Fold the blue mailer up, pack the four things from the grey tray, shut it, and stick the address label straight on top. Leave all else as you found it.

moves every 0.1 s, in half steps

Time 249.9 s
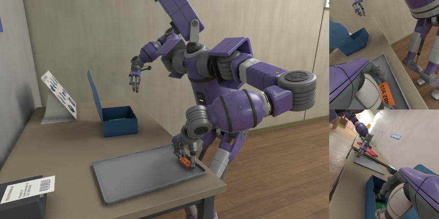C517 R455568572498594466495465406034t515522624i523571625m506571625r490540566e512490623 L518604427507600506547502412056t515490625i524419626m506418625r490459559e593536403

L491444509r500499499
L476440520
L457452536500502500500e465496488
L441466552500504500500e439502483
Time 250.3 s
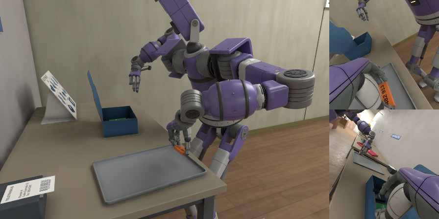C517 R455568572498594466495465406034t515522624i523571625m506571625r490540566e512490623 L511593433507600505546502411056t515490625i524419626m506418625r490458558e590535402

L426474564500504500500e421512482
L423480570502504499500e411518485
L421480571503504501500
L421480571501504502500
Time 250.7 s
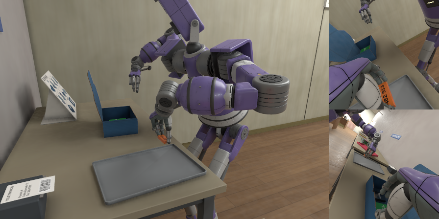C517 R455568572498594466495466406034t515522624i523571625m506571625r490540566e512490623 L497589445508600506544502410056t515490625i524419626m506418625r490458558e572537399

L421478571500504500500
L418478574500504500500
L419480572501504502500e393498518
L420480569501504502500
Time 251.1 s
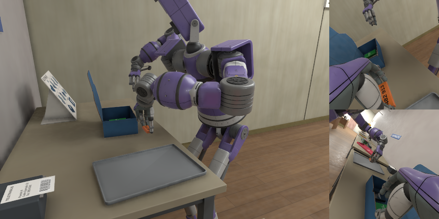C517 R455568572498594466495466406034t515522624i523571625m506571625r490540566e512490623 L479584462508600506541502409056t515490625i524419626m506418625r490458558e549539401

L420480569501504502500
L420480574501504502500
L425482575500504500500
L429484580498504501500e409486550
